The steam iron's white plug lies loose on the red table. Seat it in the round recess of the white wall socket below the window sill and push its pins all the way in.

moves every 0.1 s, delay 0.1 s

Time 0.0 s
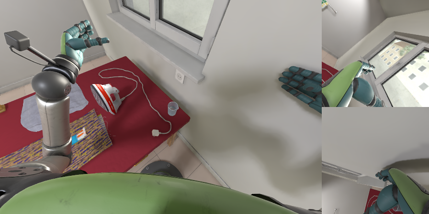C557 R588545302415496553550529582096t515488623i521606624m504606625r487607622l472604602e613614211 L446541353571494571571512430096t515512623i521394624m504394625r487393622l472396602e398617264

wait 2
Li501500500r500511501l500502501
Li502500500m501500500r500542494l502524507
Li502500500m502500500r502563467l506554496
Lr503551448l507561468
Ll505539455
Ll501510465
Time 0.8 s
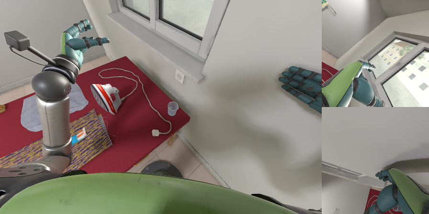C557 R588545302415496553550529582096t515488623i521606624m504606625r487607622l472604602e613614211 L446541353571494571571512430096t515512623i523394624m506394625r490460581l478459586e398617264

Ll500499484
Li501502501r500499495
L501502499501502501500t500494501i500509501m500506500l501500497
L502505498502504503500t500489501i500514501m500512500
L503509497504508506500t500489501i500512500m500512500
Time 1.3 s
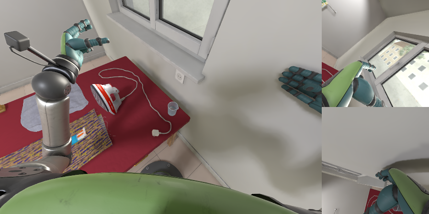C557 R588545302415496553550529582096t515488623i521606624m504606625r487607622l472604602e613614211 L446541353572494569569514429094t515509624i523401626m506397625r490460567l479461560e397617262

L506512495506511509500t500488500i500510500m500512500
L506514494507513510500t500487500i500510500m500512500
L507515493507514510500t500489500i500504500m500510500
L507516494507515510500t500494500i500504500m500505500
L507516494507515510500t500496500
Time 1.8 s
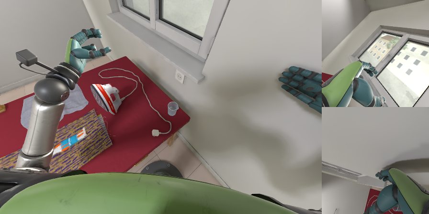C557 R588545302415496553550529582096t515488623i521606624m504606625r487607622l472604602e613614211 L450548349586501551548532419059t515490624i523416626m506416625r490460566l479461560e380605247

L507516494507514511500t501486499i500508499m500506499r500500497l500500498
L508515493508515511500t500497500i500501500m500502500r500500499l500500499
L508515493508515511500t500503500m501500500l500500501
L508515494507515510500r500500501l500500501
L509515494507515510500r500500501
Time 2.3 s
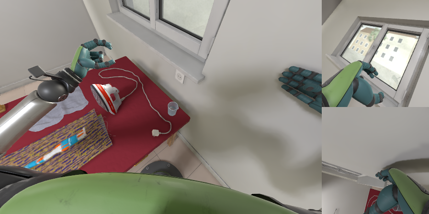C557 R588545302415496553550529582096t515488623i521606624m504606625r487607622l472604602e613614211 L454557345595514527517551415052t515486624i523419626m506419625r490460565l479461559e362572246

L510515494508515510500e492455520
L508514494508514509500e498473518
L507513494507513508500e501492514
L507514494506513508500e503506512
L508515494507514509500
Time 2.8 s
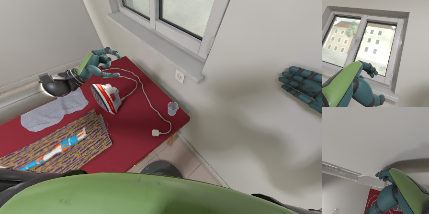C557 R588545302415496553550529582096t515488623i521606624m504606625r487607622l472604602e613614211 L459566341596529503483563424055t515488624i523418626m507418625r490460566l479461560e360560255

L509517494507515510500
L510518494508515510500
L510517494508515509500
L510517493508516509500
L509518493508516509500
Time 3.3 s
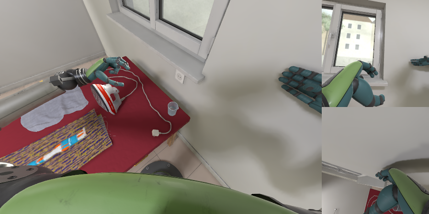C557 R588545302415496553550529582096t515488623i521606624m504606625r487607622l472604602e613614211 L463575337588545484456567440055t515488624i523418626m507418625r490460566l479461560e364569264

L509518493508516508500
L510518493508516508500
L510518493508516508500
L510518494508516507500
L510518493508516507500
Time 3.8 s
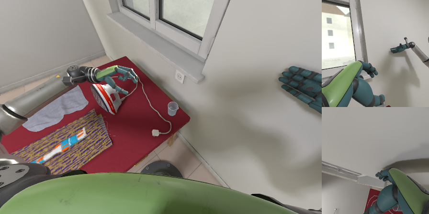C557 R588545302415496553550529582096t515488623i521606624m504606625r487607622l472604602e613614211 L468586332573561468431565468055t515488624i523418626m507418625r490460566l479461560e371576275

L510518493508516507500
L510519493508516507500
L511519493508516506500
L511519492508517506500
L510519492508517506500
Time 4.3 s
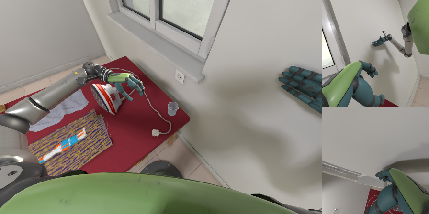C557 R588545302415496553550529582096t515488623i521606624m504606625r487607622l472604602e613614211 L473597328553574458419558500055t515488624i523418626m507418625r490460566l479461560e380581286

L510520492508517506500
L510520492507516506500
L511520492507517506500
L511520492507517506500
L511520492507517505500
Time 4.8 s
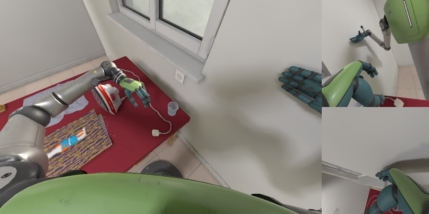C557 R588545302415496553550529582096t515488623i521606624m504606625r487607622l472604602e613614211 L478609323528585456419546537055t515488624i523418626m507418625r490460566l479461560e390585296

L510521492507517505500
L510522492507518505500e520501516
L510522491507518504500
L510521491507518504500
L510521491507517504500
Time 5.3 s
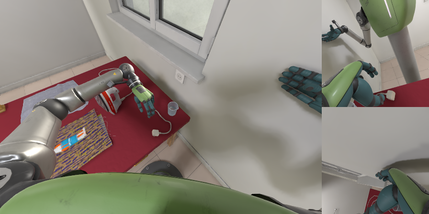C557 R588545302415496553550529582096t515488623i521606624m504606625r487607622l472604602e613614211 L482620319509592461431534564055t515488624i523418626m507418625r490460566l479461560e402586304

L511522491507517504500
L510522491506518504500
L510522491506518505500
L510522491506518504500
L510523491506518504500
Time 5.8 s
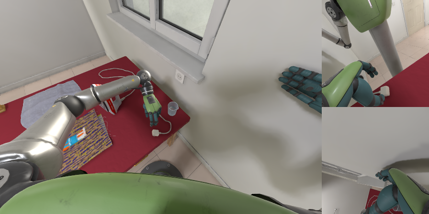C557 R588545302415496553550529582096t515488623i521606624m504606625r487607622l472604602e613614211 L487632314490595472454521587055t515488624i523418626m507418625r490460566l479461560e414589310

L510522491507518504500
L510521491507517504500e523497510
L508519491505515503500e520492511
L506514494504511503500e515492509
L504509496503507502500e511495505
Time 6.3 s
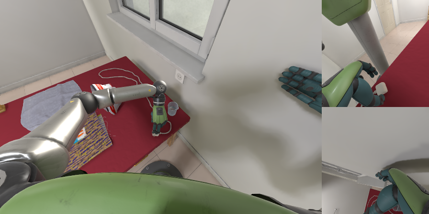C557 R588545302415496553550529582096t515488623i521606624m504606625r487607622l472604602e613614211 L491644310477596487482509598055t515488624i523418626m507418625r490460566l479461560e426587315

L502504498e505497503
L500501499500501500500
hold
hold
L504509498500500499500t500497500i500503500m500503500
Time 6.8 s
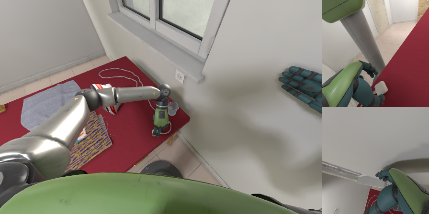C557 R588545302415496553550529582096t515488623i521606624m504606625r487607622l472604602e613614211 L492645310475596491487506599055t515488624i523418626m507418625r490460566l479461560e427587316

L508518496t500491500i500504500r500500499l500500499
L507521495501500499500t500497500i500502500m500502500r499500500l501500500
L503521496t500493499i500504499m499504499l500500499
L499519497t500502500i501500500m500501500r500500501l500500501
L497516498i500499500
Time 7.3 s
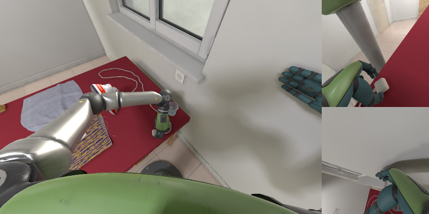C557 R588545302415496553550529582096t515488623i521606624m504606625r487607622l472604602e613614211 L494655308476597491487506599044t515481624i524423625m506422625r490460566l479461559e430591314

L498509499
L499503500t500502500
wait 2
Lt500495500i500505500m500505500
hold
Lt500495500i500505500m500505500
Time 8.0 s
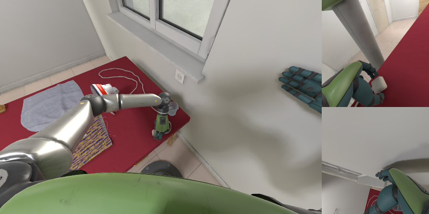C557 R588545302415496553550529582096t515488623i521606624m504606625r487607622l472604602e613614211 L494658307477597491487506599042t515482624i523425625m507425625r490460566l479461560e430592313

Lt500496500i500505500m500505500
Lt500496500i500505500m500505500
Lt500496500i500505500m500505500
Lt500501500i500505500m499500500
Lt500491499i500504499m499504499r500500499l500500499
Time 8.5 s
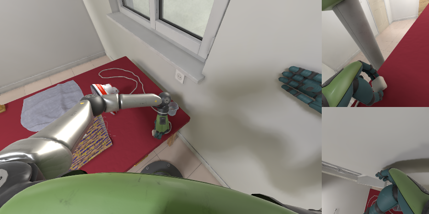C557 R588545302415496553550529582096t515488623i521606624m504606625r487607622l472604602e613614211 L494658307477597491487506599034t515479625i523430626m507430626r490460566l479461560e430592313

Lt502473492i499512496m499512495r500500497l500500497
Lt505457482i498519493m499520491l501500497
Lt506455479i497522492m499522490r500500497
Lt505456479i497524492m500523490r500500497l501499497
Lm500523490r500500497
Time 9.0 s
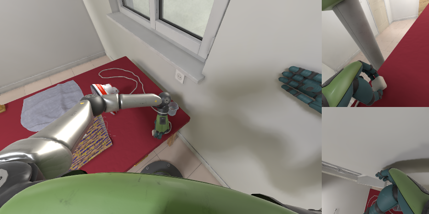C557 R588545302415496553550529582096t515488623i521606624m504606625r487607622l472604602e613614211 L494658307477597491487506599030t515476624i523431625m505431625r490460563l479461557e430592313

Lr500500497
Li497525491r500500497l500500498
L498498502500498500500
L494493505499495500500r500499497l500500498
L488488509499491501500
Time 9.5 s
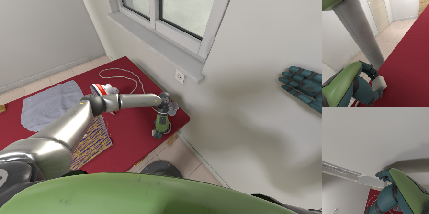C557 R588545302415496553550529582096t515488623i521606624m504606625r487607622l472604602e613614211 L493657308477597491485506599029t515475624i525431625m506431625r490460559l479460553e428591313

L484483512498488501500
L482482515498485501500m499524489r499499499l500499499
L484482516498484501500
L487484517498484501500
L490486517498483501500t507456479r500498499l500499499
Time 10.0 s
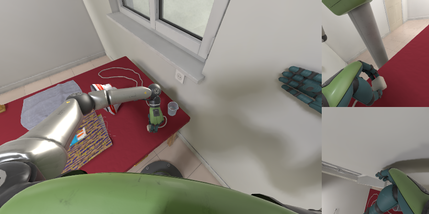C557 R588545302415496553550529582096t515488623i521606624m504606625r487607622l472604602e613614211 L485648315479596482461509592029t514475624i525432625m506430625r490459557l478459552e416587312

L493489518497483502500
L498490519497482502500
L502493520498482501500
L505495521498482501500
L508496521498482501500
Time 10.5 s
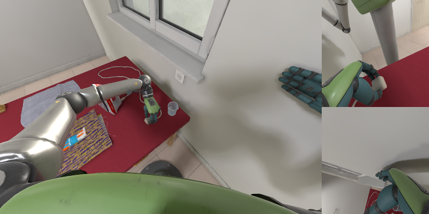C557 R588545302415496553550529582096t515488623i521606624m504606625r487607622l472604602e613614211 L483643325484594471433511573029t514476624i525432625m506430625r490457556l478458551e413585311

L509496521498481501500t508456479
L508497520498481502500
L508498521498481502500
L509497521498482501500
L509497520498482501500
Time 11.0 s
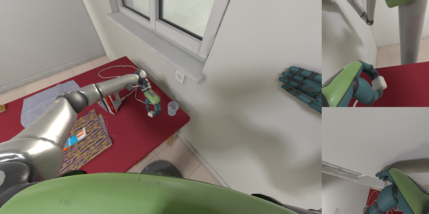C557 R588545302415496553550529582096t515488623i521606624m504606625r487607622l472604602e613614211 L489641337494592462410512542030t515476624i525431625m506431625r490457556l478458551e414585312

L508497520498481501500
L508497520498481501500
L507497520497482500500
L508497519497482499500
L508498519497481499500
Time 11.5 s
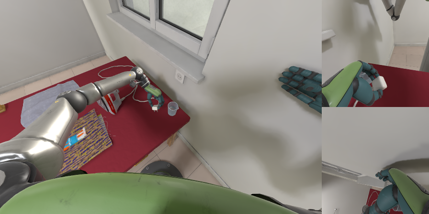C557 R588545302415496553550529582096t515488623i521606624m504606625r487607622l472604602e613614211 L493639347506590457402512512030t515476624i525431625m506431625r490457556l478458551e414585312

L507498518497481499500
L506497517496482498500
L506497517496482497500
L506498516496482497500
L506498515496482496500
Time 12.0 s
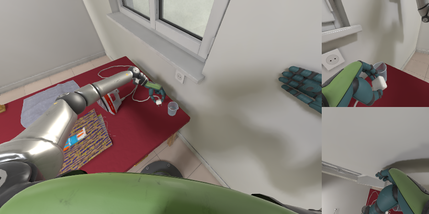C557 R588545302415496553550529582096t515488623i521606624m504606625r487607622l472604602e613614211 L498638357526586456405516474030t515476624i525431625m506431625r490457556l478458551e412587310

L506498515496482496500t508456479i495525490
L506499515496482495500
L506499514496482495500
L506499513496483494500
L505498512496483494500i498525491m500521491
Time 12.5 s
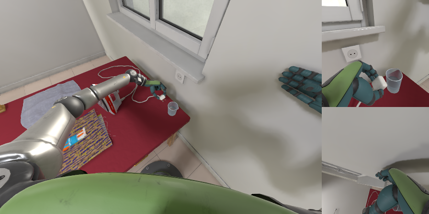C557 R588545302415496553550529582096t515488623i521606624m504606625r487607622l472604602e613614211 L502637364545580461418520446029t519476624i522431625m506433625r490457556l478458551e409590307

L505499512496483494500
L505499512496483493500t502455479
L505499511496483493500
L505499510495483492500
L505499510496483492500t501456479
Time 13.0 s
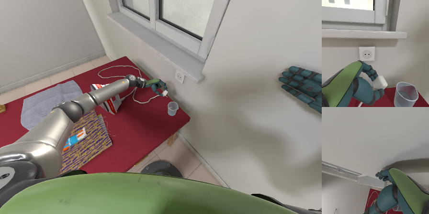C557 R588545302415496553550529582096t515488623i521606624m504606625r487607622l472604602e613614211 L505636371566570472442523422029t520476624i521431625m507433625r490457556l478458551e406594303

L505500510496483492500
L505499509496484492500
L505500509496484491500e498500499
L505499509496484491500e498497501
L505500509496484492500t501456479m498521490
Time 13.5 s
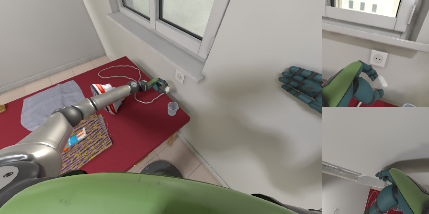C557 R588545302415496553550529582096t515488623i521606624m504606625r487607622l472604602e613614211 L509635377582556490472524407029t518476624i521431625m507432625r490457556l478458551e405595301

L505500508496484491500
L505501507496484491500
L505500507497484491500e509518491
L506500507497484490500e514527485
L506500507497484490500e519531481
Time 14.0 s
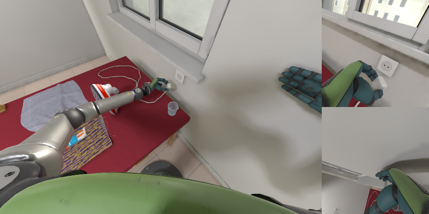C557 R588545302415496553550529582096t515488623i521606624m504606625r487607622l472604602e613614211 L512635382590542512505519402029t516476624i521431625m506432625r490457556l478458551e409603297

L506499508497484490500e523533479
L506500508496484491500t502456479i500524491m500522489e528533477
L506500508496484491500e532531477
L506499507497484490500e535528477
L506499507497484490500e541527475
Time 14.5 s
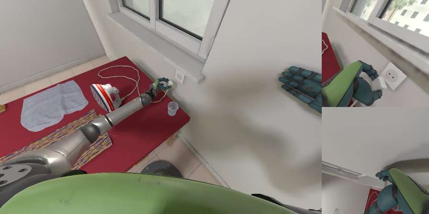C557 R588545302415496553550529582096t515488623i521606624m504606625r487607622l472604602e613614211 L515634387589528537536509407029t511475624i524432625m509430625r490457556l478458551e424619285

L506500507497485491500t510458480i497522492m496526488e544523476
L505500506497487493500
L503500504498490495500t514458481
L502500502499494497500
Lt514457480
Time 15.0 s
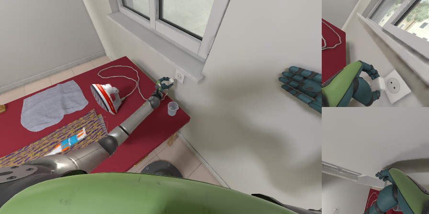C557 R588545302415496553550529582096t515488623i521606624m504606625r487607622l472604602e613614211 L517634391581519555556498417029t509475623i525433625m509430625r490457556l478458551e441627277

L501499501500499499500
hold
hold
hold
L501499500
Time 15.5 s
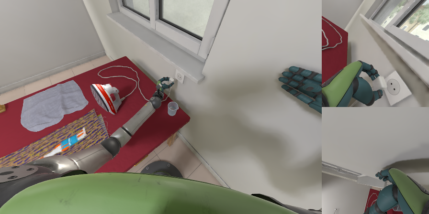C557 R588545302415496553550529582096t515488623i521606624m504606625r487607622l472604602e613614211 L517634391581518556557498418029t515476624i525432625m508431625r490457556l478458551e442627277

L506497502497500501500
L512494505495500501500
L515494506494500501500
L515495506495500502500t509455479
L511496506497500501500
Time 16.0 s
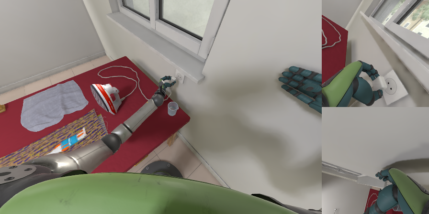C557 R588545302415496553550529582096t515488623i521606624m504606625r487607622l472604602e613614211 L522632393581522555557493418029t515476624i525432625m508431625r490457556l478458551e444623283

L508498505
L506500504499500500500
L506499505
hold
hold
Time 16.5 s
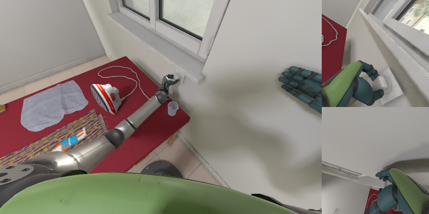C557 R588545302415496553550529582096t515488623i521606624m504606625r487607622l472604602e613614212 L526631396581524554557492418029t517477624i525433625m508432625r490457556l478458551e446622286

L502500501
hold
hold
L505500503
L507500505
L509500506
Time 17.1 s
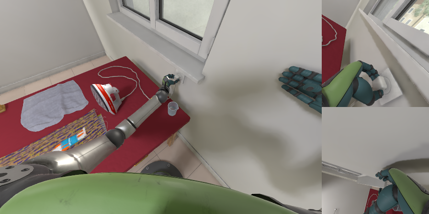C557 R588545302415496553550529582096t515488623i521606624m504606625r487607622l472604602e613614212 L527631397580524554557492418029t517477624i525433625m508432625r490457556l478458551e448622286

L509500507e508495508
L509500506
L510500507
L511500508m497522490
L510500508t504454479m497520492
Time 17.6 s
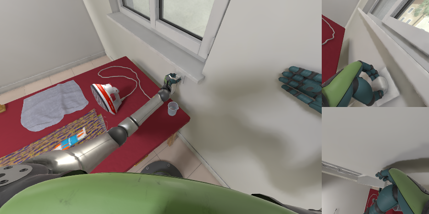C557 R583547300416496554550529581096t515488623i521606624m504606625r487607622l472604602e607616209 L525634397581524554557492418029t516478624i525434624m507434623r490457556l478458551e445622287

hold
hold
hold
L505501503
L503501501
L501501499
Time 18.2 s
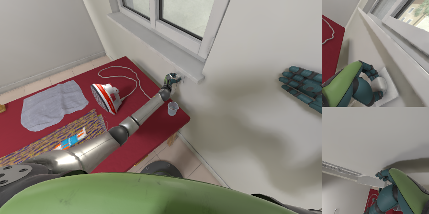C557 R583547300416496554550529581096t515488623i521606624m504606625r487607622l472604602e607616209 L525633398581524554557492418029t515479624i524435624m505434624r490457556l478458551e446622288

L499501498
hold
Lm500521491
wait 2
Lt502475493i498511497m499511496
Lt499500500i499500500m499500500
Lt500501500i500499500m499499500
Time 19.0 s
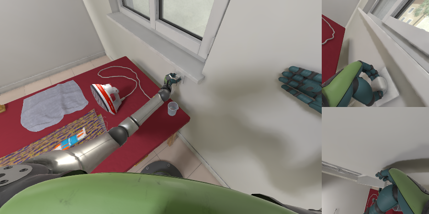C557 R588545302415496553550529582096t515488623i521606624m504606625r487607622l472604602e613614211 L529631399580524555558492419031t515479624i524433625m506432625r490457556l478458551e451620288

L500501499t500501500i500499500m500499500
Lt500501500i500499500m500499500
Lt500502500i500498500m500498500
Lt500507499i500491500m500492500r500501504l500501503
Lt500510499i499484500m500485500
Lt500512500i499482500m500483500r500502507l501502506
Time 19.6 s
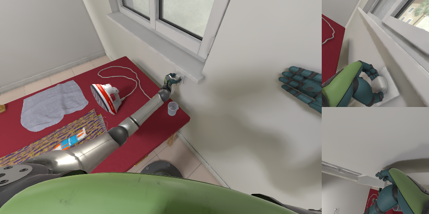C557 R588545302415496553550529582096t515488623i521606624m504606625r487607622l472604602e613614211 L529631398580524554557492419044t515484624i525426625m506425625r490458558l478459552e450620288

Li499490500m500490500l501501503
Lt500504500m500497500r500499503l500500503
Lr500500502l500500502
L496500497r500500502
L490500492
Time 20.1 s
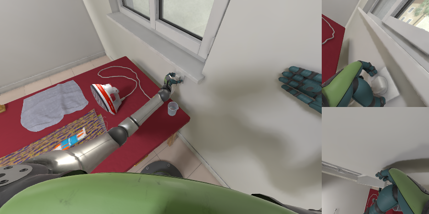C557 R588545302415496553550529582096t515488623i521606624m504606625r487607622l472604602e613614211 L529631398580524554557492419066t515494624i524412625m506413625r490459564l478460558e450621288

L481500486r500501501l501500501
L475498480r500501501e469508486
L470496477e463507484
L469493476l500501501e462505483
L474493479e468503485
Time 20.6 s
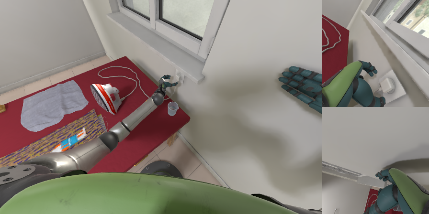C557 R588545302415496553550529582096t515488623i521606624m504606625r487607622l472604602e613614211 L517630389580524554558492419066t515494624i524412625m506413625r490460566l479460559e433624280

L481494484
L488497491
L495498497
hold
hold
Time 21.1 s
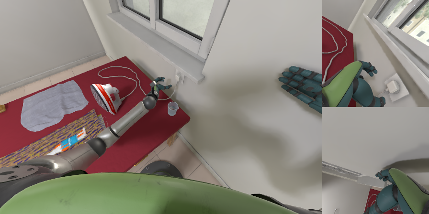C557 R588545302415496553550529582096t515488623i521606624m504606625r487607622l472604602e613614211 L510628383580524554557492419066t515494624i524412625m506413625r490460566l479461560e427625276

hold
hold
hold
hold
hold
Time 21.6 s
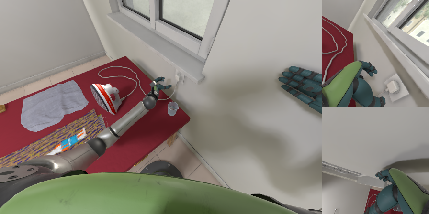C557 R588545302415496553550529582096t515488623i521606624m504606625r487607622l472604602e613614211 L509628383580524554557492419066t515494624i524412625m506413625r490460566l479461560e427625276

hold
hold
hold
hold
hold
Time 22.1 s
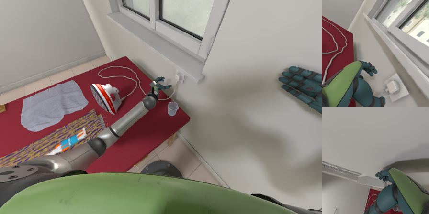C557 R588545302415496553550529582096t515488623i521606624m504606625r487607622l472604602e613614211 L509628383580524554557492419066t515494624i524412625m506413625r490460566l479461560e427625276

done
